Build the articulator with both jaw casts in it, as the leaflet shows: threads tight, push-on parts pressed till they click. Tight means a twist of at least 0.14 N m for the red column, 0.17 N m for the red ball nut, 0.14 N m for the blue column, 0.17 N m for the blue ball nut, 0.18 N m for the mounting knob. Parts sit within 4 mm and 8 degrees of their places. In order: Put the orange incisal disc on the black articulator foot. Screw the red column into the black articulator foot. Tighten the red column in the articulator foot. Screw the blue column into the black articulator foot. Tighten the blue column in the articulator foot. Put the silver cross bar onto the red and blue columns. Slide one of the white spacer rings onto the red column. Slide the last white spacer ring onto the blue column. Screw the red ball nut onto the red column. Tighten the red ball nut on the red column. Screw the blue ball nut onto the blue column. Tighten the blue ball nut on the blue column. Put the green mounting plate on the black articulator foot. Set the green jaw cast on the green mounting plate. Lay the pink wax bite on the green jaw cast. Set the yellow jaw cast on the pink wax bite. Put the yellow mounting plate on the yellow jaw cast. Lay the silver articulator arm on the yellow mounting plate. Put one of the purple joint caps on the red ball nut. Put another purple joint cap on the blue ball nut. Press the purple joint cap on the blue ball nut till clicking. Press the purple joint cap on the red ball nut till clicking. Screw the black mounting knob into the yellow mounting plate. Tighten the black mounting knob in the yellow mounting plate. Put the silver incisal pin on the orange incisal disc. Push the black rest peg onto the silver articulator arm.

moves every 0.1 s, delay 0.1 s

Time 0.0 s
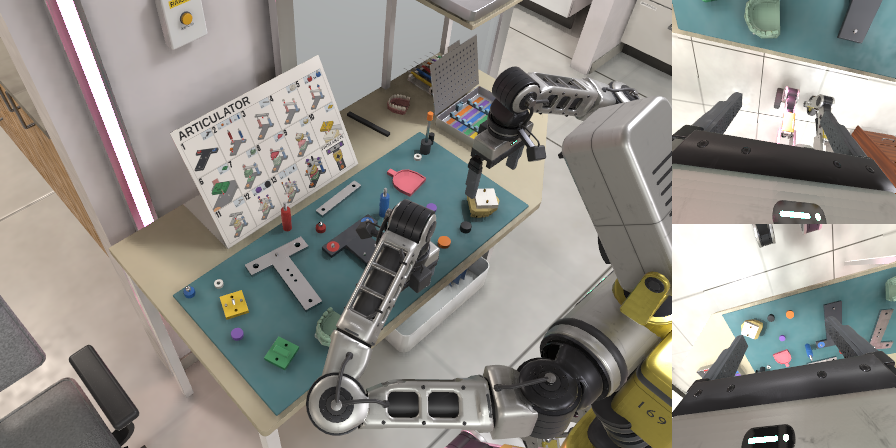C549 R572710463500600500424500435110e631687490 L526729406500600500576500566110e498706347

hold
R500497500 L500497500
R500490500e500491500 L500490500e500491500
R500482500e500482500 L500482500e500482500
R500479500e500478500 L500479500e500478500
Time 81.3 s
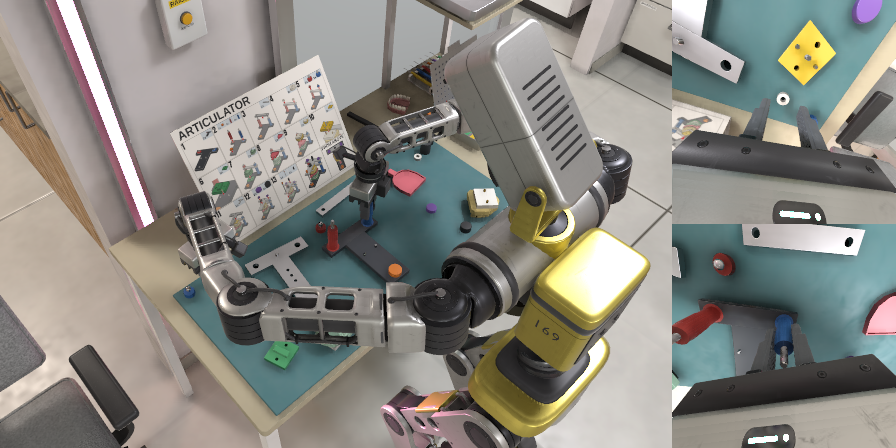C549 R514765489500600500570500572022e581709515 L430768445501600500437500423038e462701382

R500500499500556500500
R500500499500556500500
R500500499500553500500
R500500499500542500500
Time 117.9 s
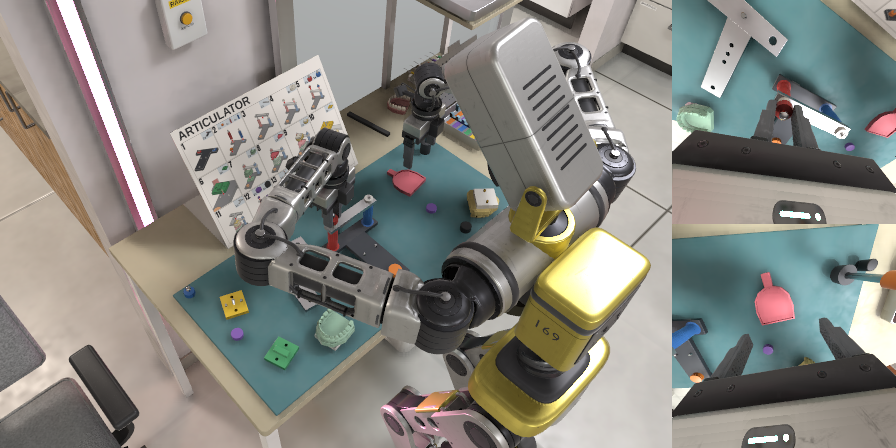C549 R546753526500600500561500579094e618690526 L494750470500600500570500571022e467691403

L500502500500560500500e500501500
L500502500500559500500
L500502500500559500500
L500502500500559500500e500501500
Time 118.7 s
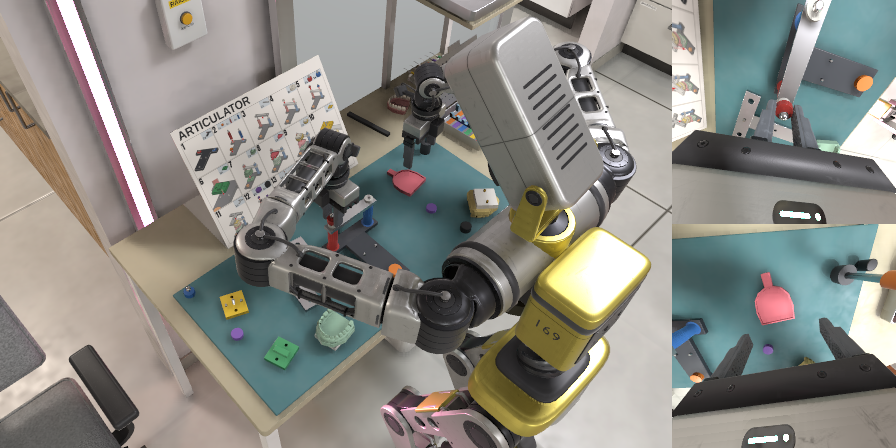C549 R546753526500600500561500579094e618689526 L494750470500600500555500416022e467692403

L499502500500559501500
L499502500500559501500
L499502500500559500500e500499499
L499502500500559500500
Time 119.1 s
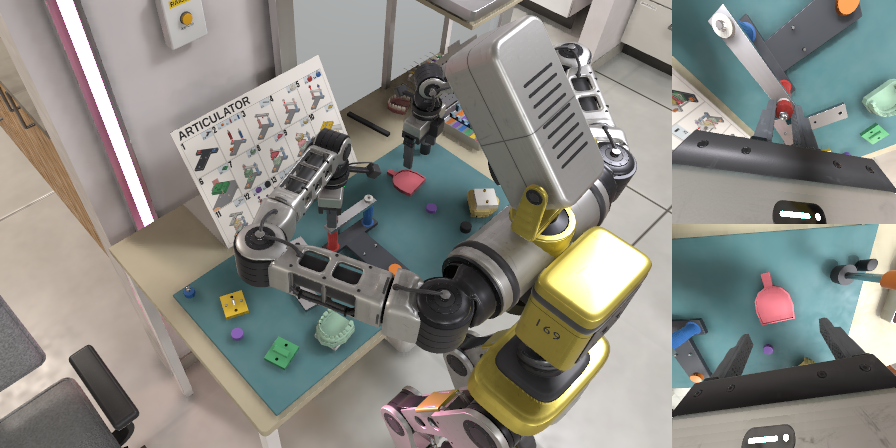C549 R546753526500600500561500579094e618690526 L494750470500600500470500405022e467692403

L499502500500559500500
L499502500500559500500
L500502501500558500500e500500500
L500502501500558500500
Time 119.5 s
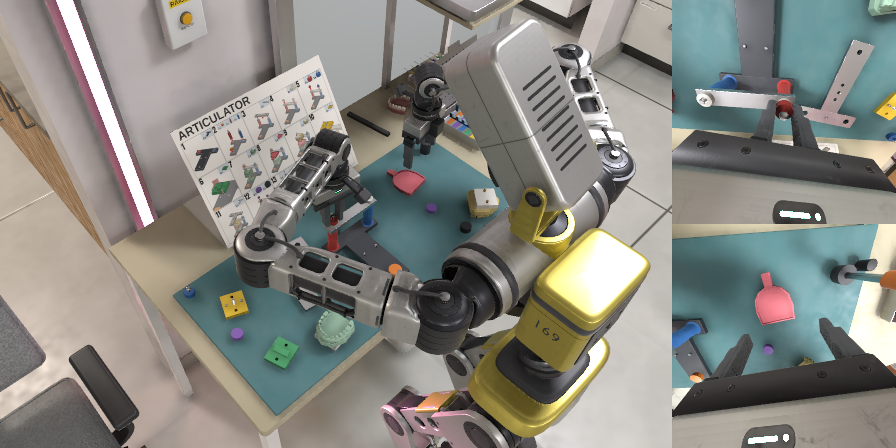C549 R546753526500600500561500579094e618690526 L494750470500600500407500463022e467692403

L500502501500555500500
L500502501500535500500
hold
hold
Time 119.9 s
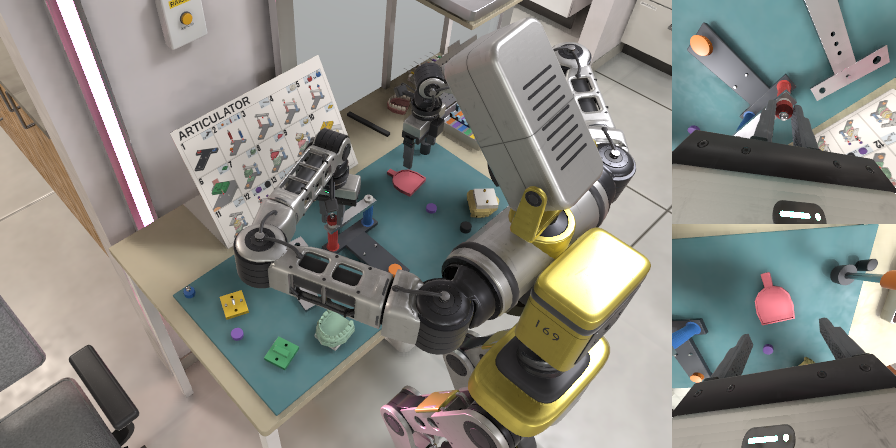C549 R546753526500600500561500579094e618690526 L494750470500600500403500525022e467693403

hold
L500501501500500500510
L500500501500496500500
L500499500500476500500e500497500
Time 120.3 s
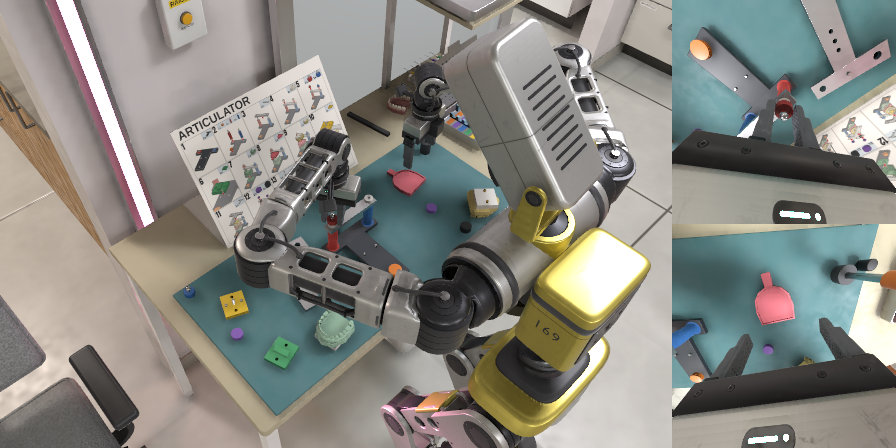C549 R546753526500600500561500579094e618690526 L494750470500600500403500525032e467693404

L500499500501456500500
L500500500501446500500
Re500501500 L500500500500444500500e500498500
L500500500499444500500
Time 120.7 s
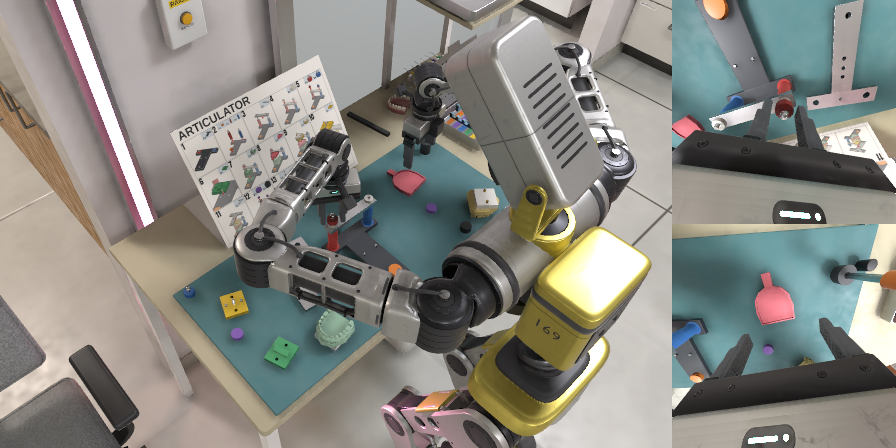C549 R546753526500600500561500579094e618689526 L494750470500600501412500452032e467692403

L500500500500444500500
Re500501500 L500500500500444500500e500498500
L500500500500444500500
L500499500500444500500
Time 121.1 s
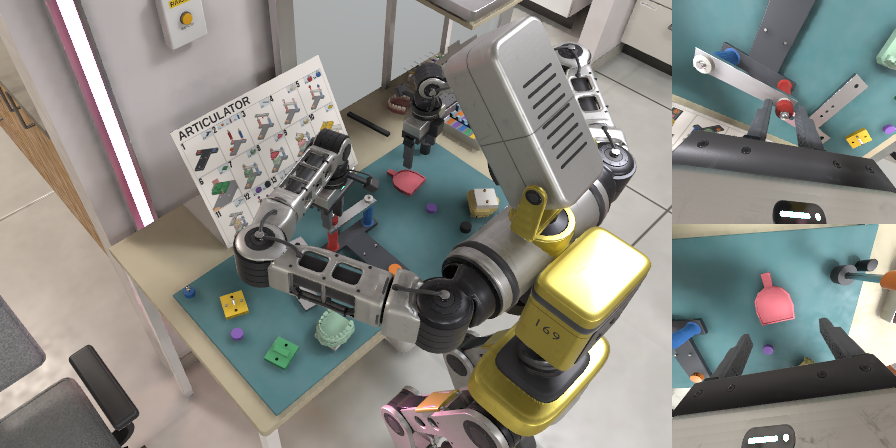C549 R546753526500600500561500579094e618690526 L494750470500600500478500402032e467692404

L500500500500445500500e500500500
L499500500500445500500
L500500500500444500500e500496499
L500500500500444500500
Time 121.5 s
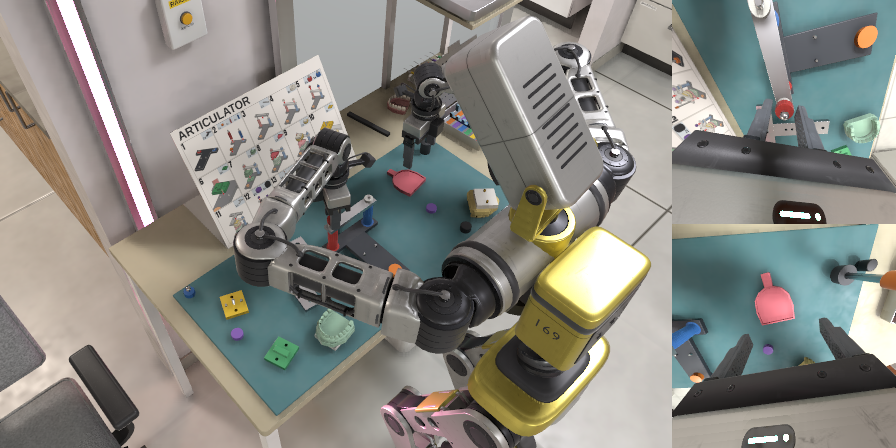C549 R546753526500600500561500579094e618690526 L494750470500600500549500413032e467691403

L500500500500444500500
L500499500500444499500
L500500500500444499500
L500500500500444500500e500497500
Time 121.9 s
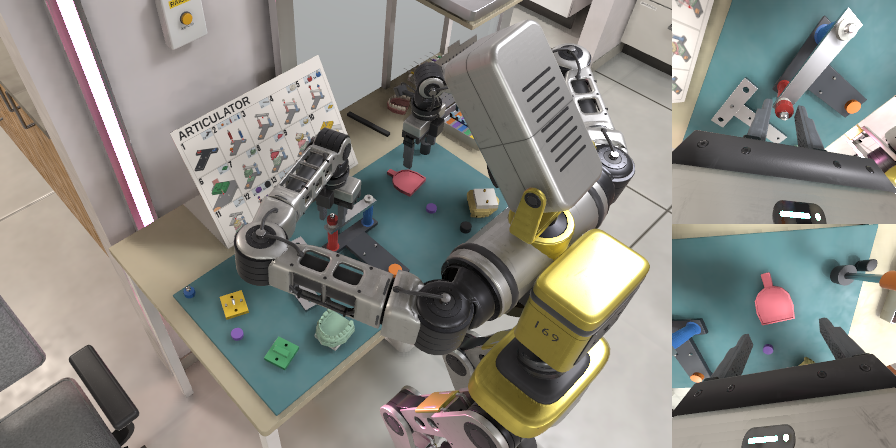C549 R546753526500600500561500579094e618690526 L494750470500600500598500478032e467692403

L500501500500444500500
L500500500500444500500
L500500500500444500500e500499500
L500500500500445500500
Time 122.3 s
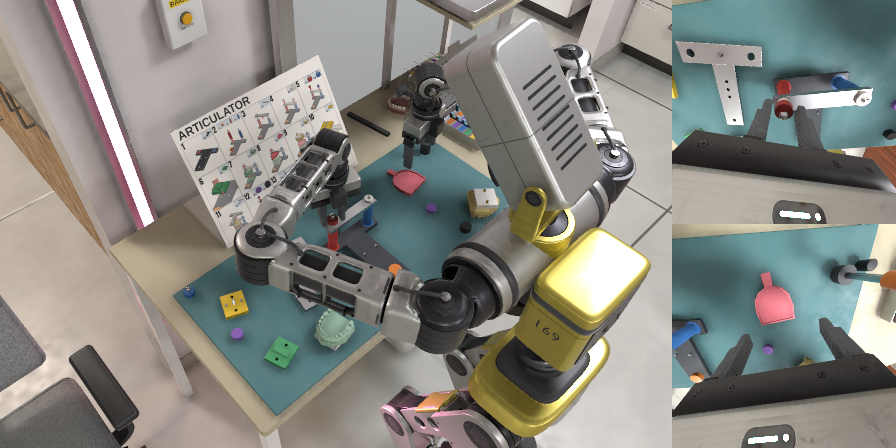C549 R546753526500600500561500579094e618690526 L494750470500600500581500559032e467691404

L501500500500445500500
L500500500500444500500e500496499
L500500500501444500500
L500500500501444500500
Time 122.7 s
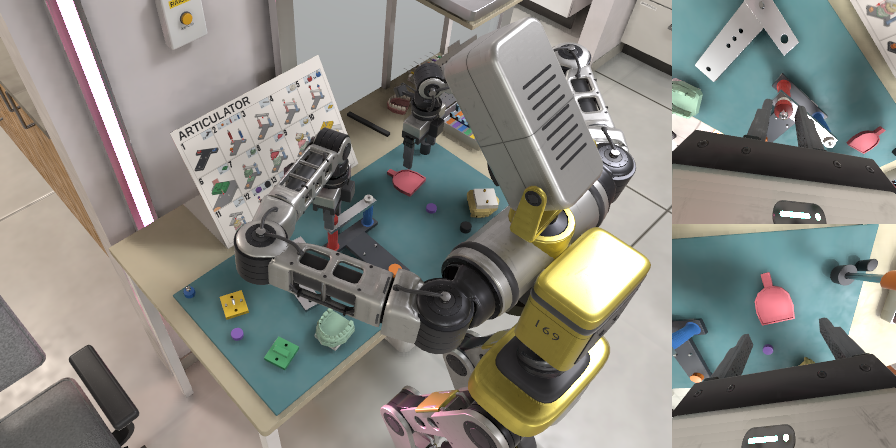C549 R546753526500600500561500579094e618690526 L494750470500600500500500600032e467690404

L500500500500444500500
L500500500500444500500e500498500
L500500500500448500467
L500500500500468500500
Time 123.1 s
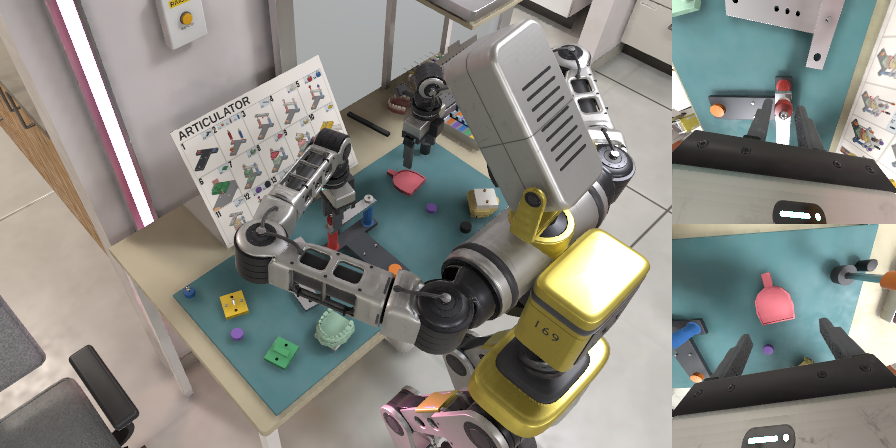C549 R546753526500600500561500579094e618690526 L494750470500600500433499574032e467689404

L500501500500488500500
hold
L500501500500504500500
L500501500500524500500
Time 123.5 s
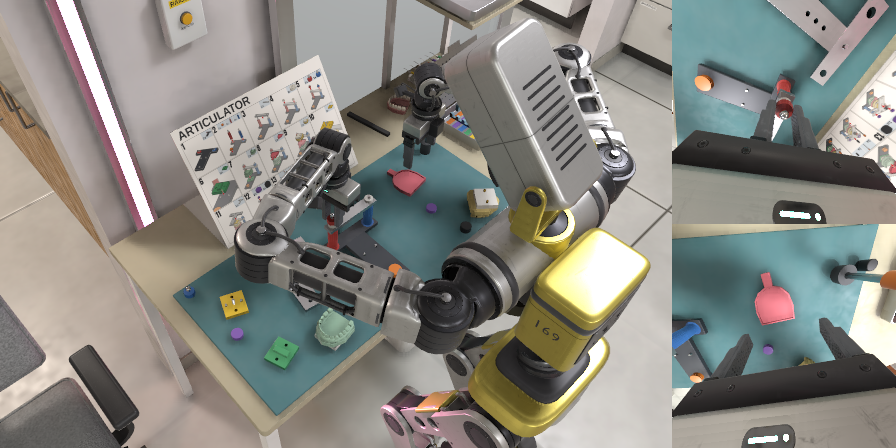C549 R546753526500600500561500579094e618690526 L494750470500600500421500562023e467690404

L500501500500545500500e500500500
L500501500500554500500
L500501500500556500500
L500501500500556500500e500501500
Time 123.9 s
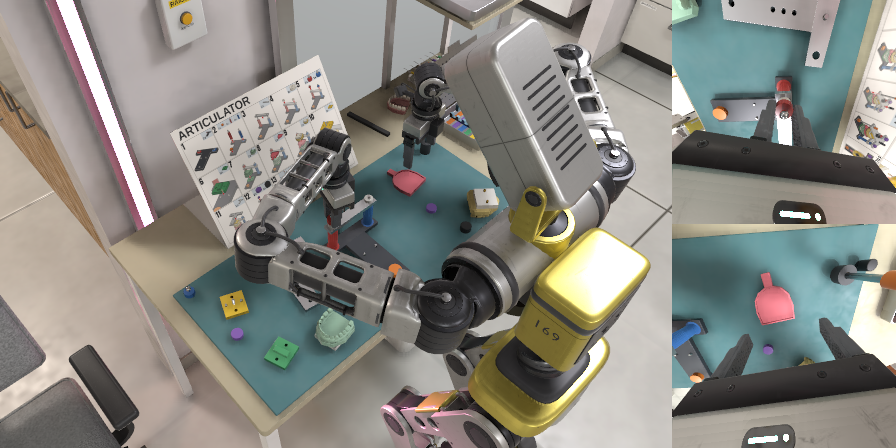C549 R546753526500600500561500579094e618690526 L494750470500600500474499596023e467690403

L500501500500556500500
L500501500500556500500
L500501500500556500500e500499500
L500501500500556500500
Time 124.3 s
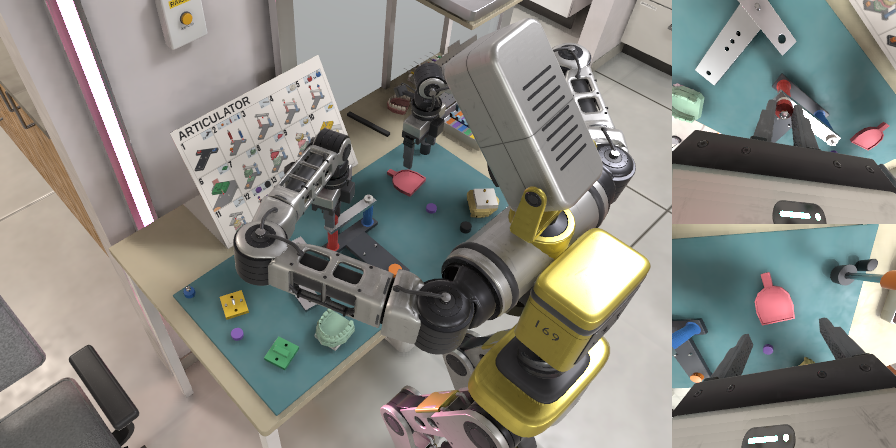C549 R546753526500600500561500579094e618690526 L494750470500600501555499584023e467690403

L500501500500556501500
L500501500500556501500
L500501500499556500500
L500501500499556500500e500499500
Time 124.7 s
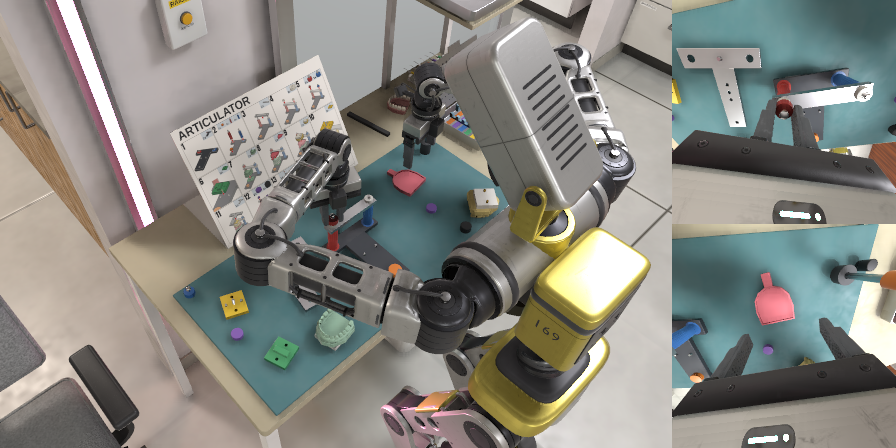C549 R546753526500600500561500579094e618690526 L494750470500600500600500504023e467692403

L500501500500556500500
L500501500500556500500
L500501500500556500500
L500501500500556501500e501499502
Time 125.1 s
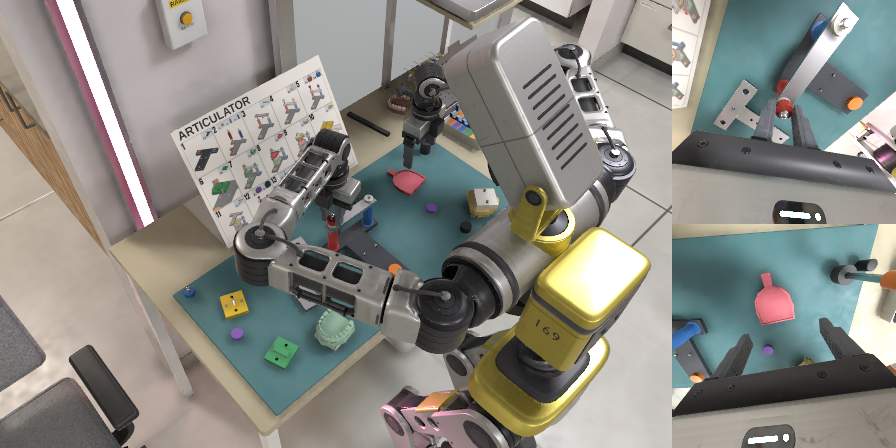C549 R546753526500600500561500579094e618690526 L494750470500600500577500436023e467692403

L500501500500556501500
L500501500500556500500
L500501500500556500500
L500501500500555500500e500499500
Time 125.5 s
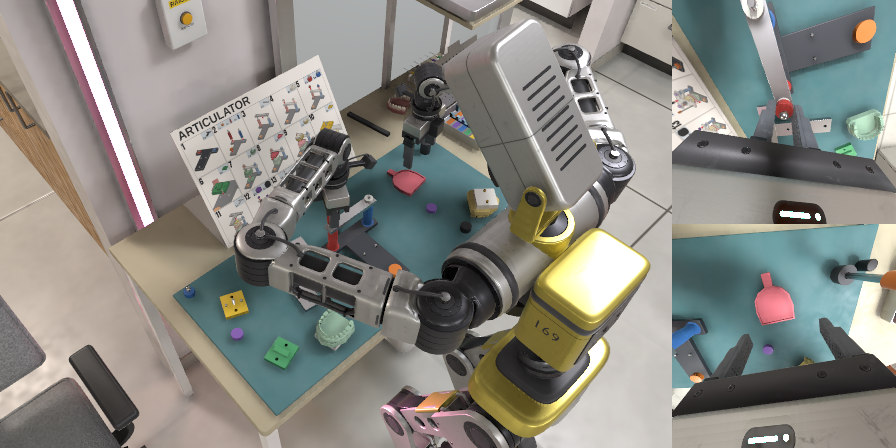C549 R546753526500600500561500579094e618690526 L494750470500600500503500400023e467692403

L500501500500555500500
L500501500500556500500
L500501500500556500500
L500501500500556500500e500500500
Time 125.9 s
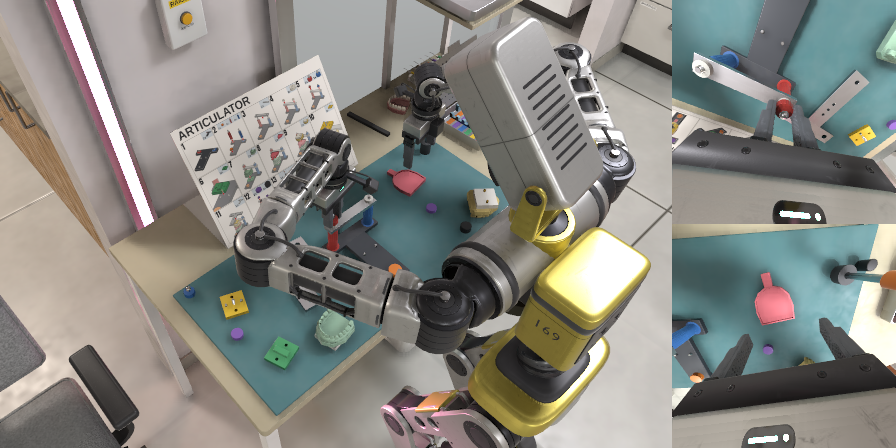C549 R546753526500600500561500579094e618690526 L494750470500600500428500431023e467693403

L500501500500556500500
L500501500500556500500
L500501500500552500500
Re500501500 L500501500500533500500e500498500
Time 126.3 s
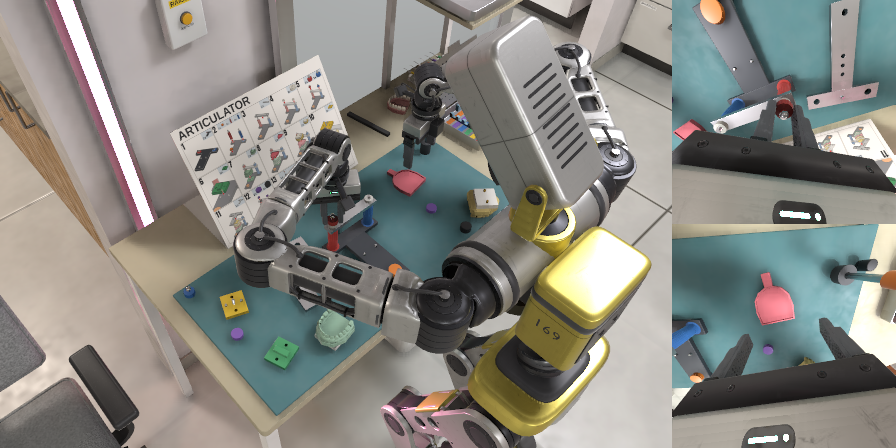C549 R546753526500600500561500579094e618690526 L494750470500600500401500516023e467693403

hold
hold
L500501500500500500500
hold
L500501500500500500510
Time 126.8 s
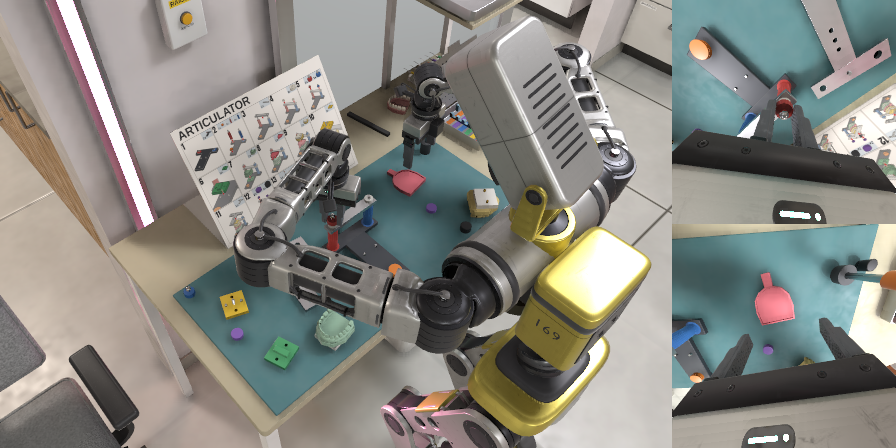C549 R546753526500600500561500579094e618690526 L494750470500600500404500526023e467692403

L500500500
hold
hold
L499499500500496500500
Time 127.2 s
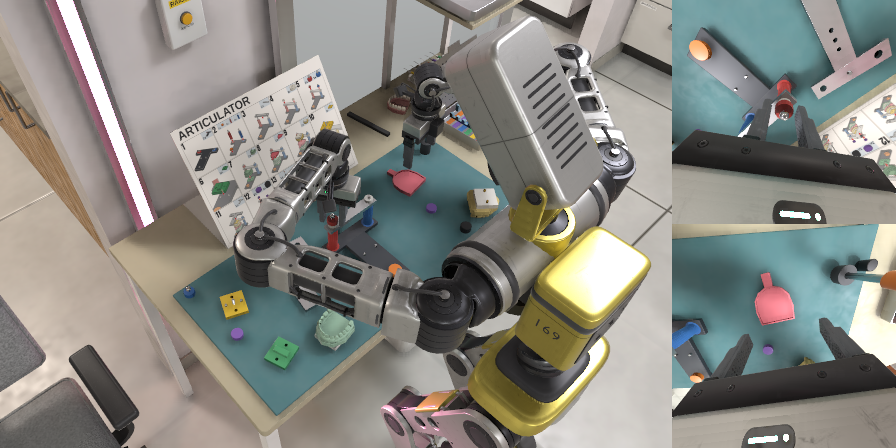C549 R546753526500600500561500579094e618690526 L494750470500600500404500526033e467692403

L499499500500476500500
L500500500500455500500
L500500500500446500500
L500500500500445500500
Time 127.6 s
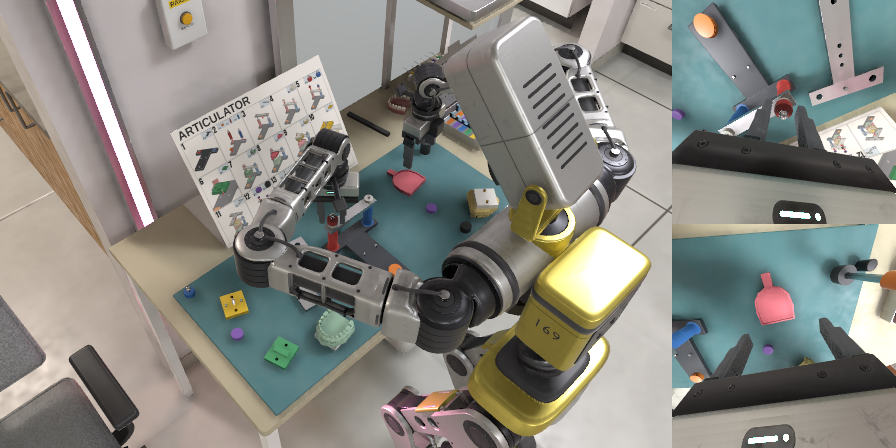C549 R546753526500600500561500579094e618690526 L494750470500600500402500482033e467693403

L500500500500444500500e501495501
L500501500500444500500
L500500501500444500500
L500500500500444500500
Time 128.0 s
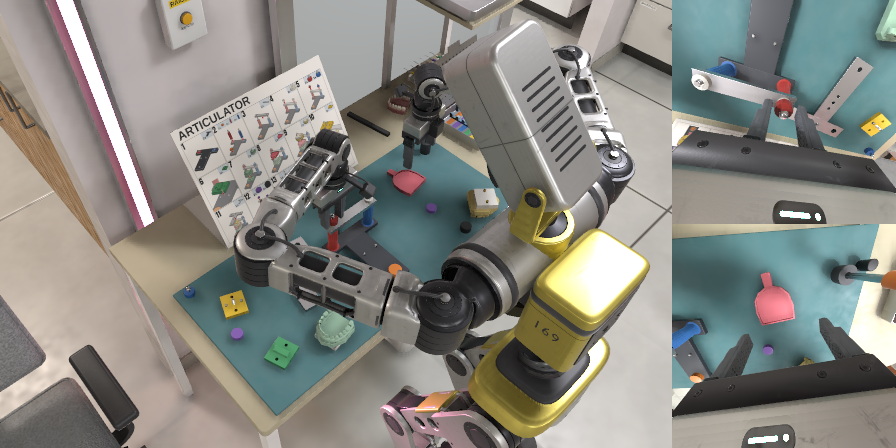C549 R546753526500600500561500579094e618691526 L494750470500600500448500415033e467692403

L500500500500444500500e500497500
L500500500500444500500
L500500500500444500500
L500501500500444500500
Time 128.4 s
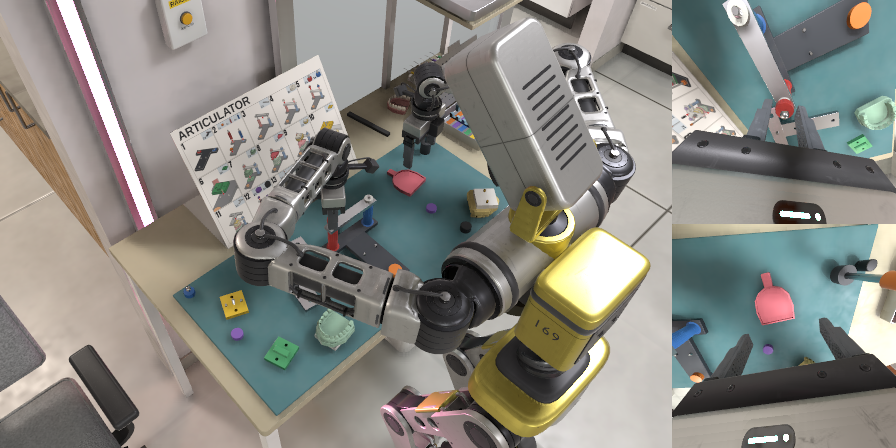C549 R546753526500600500561500579094e618690526 L494750470500600500530500404033e467692403

L500500500500444500500e500499500
L500500500500444500500
L500500500500445500500e500498500
L500500500500445500500
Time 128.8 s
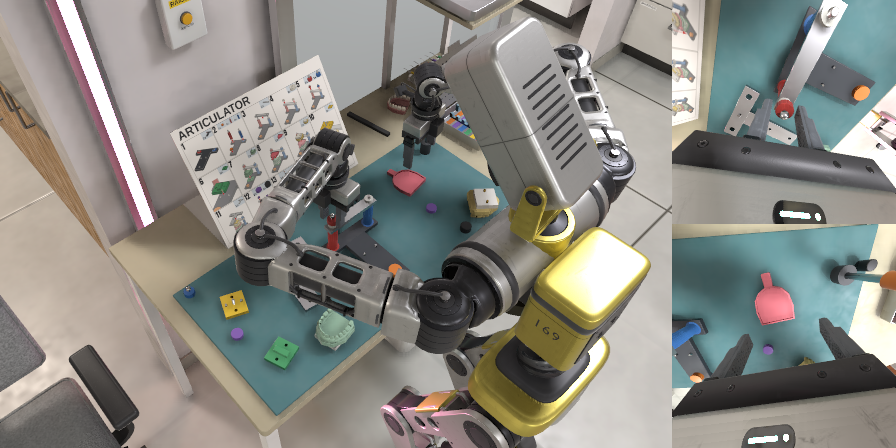C549 R546753526500600500561500579094e618690526 L494750470500600500591500459033e467691404

L500500500500444500500e500496499
L501500500501444499500
L501499500501444500500
L500499500500444500500
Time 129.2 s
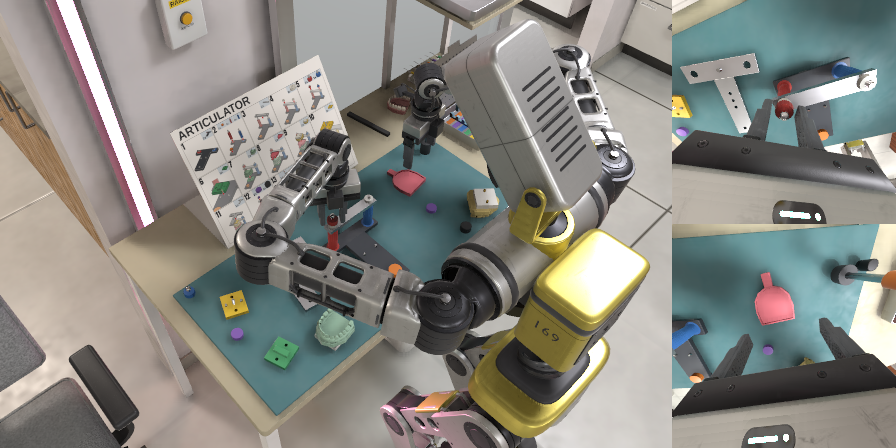C549 R546753526500600500561500579094e618691526 L494750470500600501587500550033e467691403

L500501500500444499500
L500501500500444499500e500497500
L500500500500444500500
L500499500500444500500
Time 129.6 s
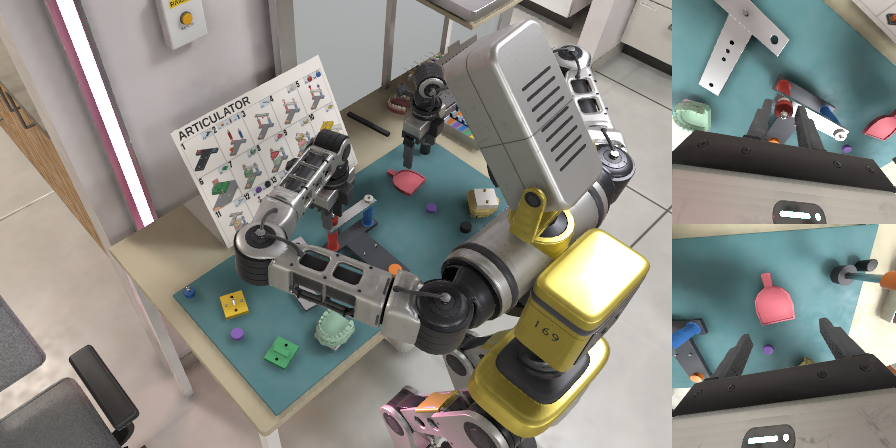C549 R546753526500600500561500579094e618690526 L494750470500600500531500595033e467690404

L500500500500444500500
L499500500500444500500e500496499
L500500500500445500500
L500500500500448500467
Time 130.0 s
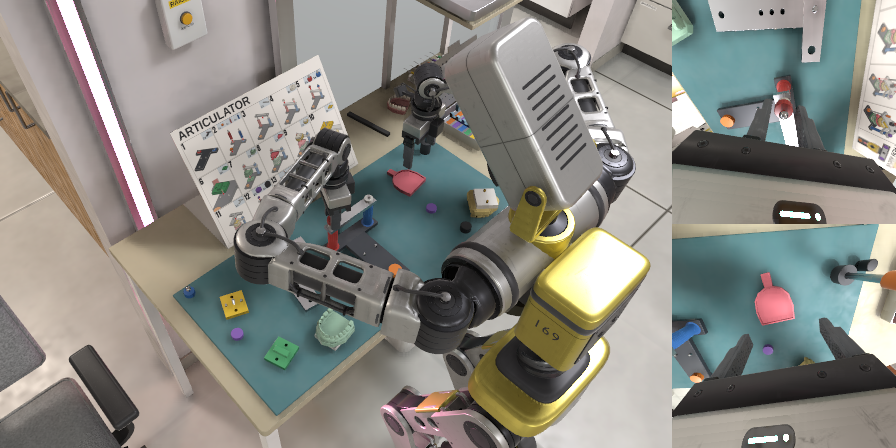C549 R546753526500600500561500579094e618691526 L494750470500600500449500586033e467689404

L500500500500467500500
L500500500
hold
L500500500500504500500
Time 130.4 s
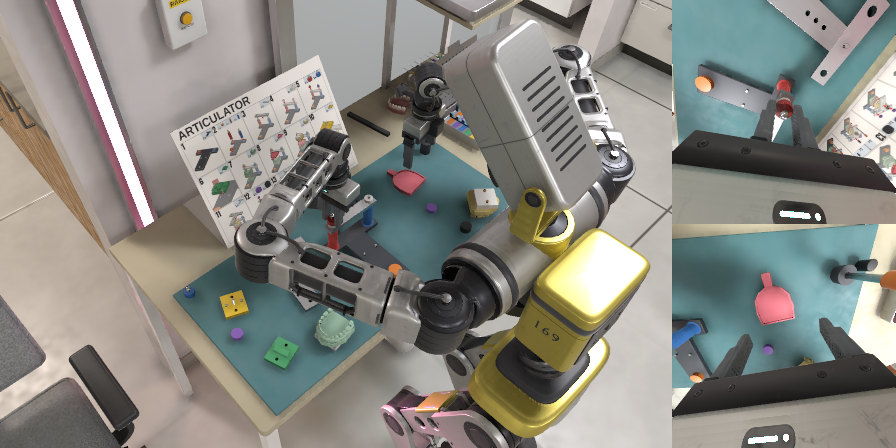C549 R546753526500600500561500579094e618690526 L494750470500600500420500560022e467690404

L500500500500523500500
L500500500500544500500
L500500500500554500500e500499500
L500500500500556500500
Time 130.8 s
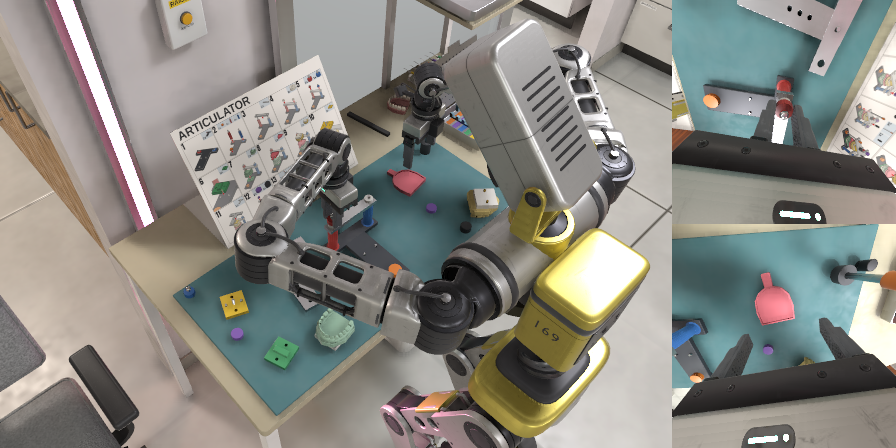C549 R546753526500600500561500579094e618690526 L494750470500600500454500589022e467690404

L500500500500556500500
L500500500500556500500
L500500500500556500500e500500500
L500500500500556500500
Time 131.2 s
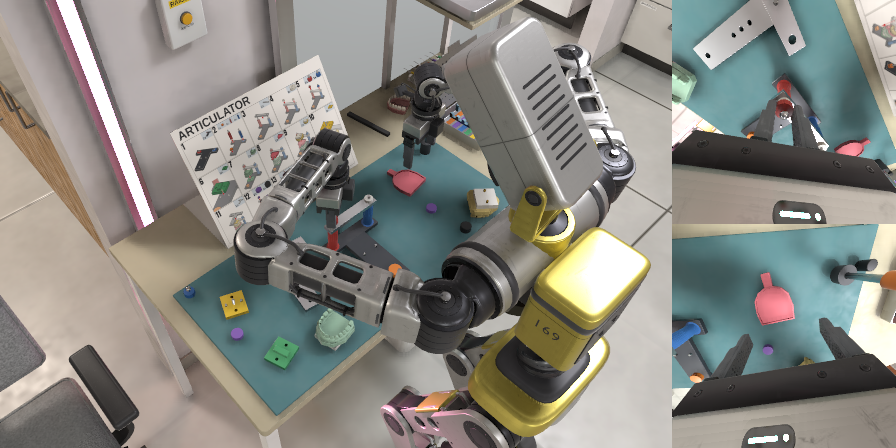C549 R546753526500600500561500579094e618690526 L494750470500600500536500593022e467691403

L500500500500556500500
L500500500500556500500e500501500
L500500500500556500500
L500500500500556500500
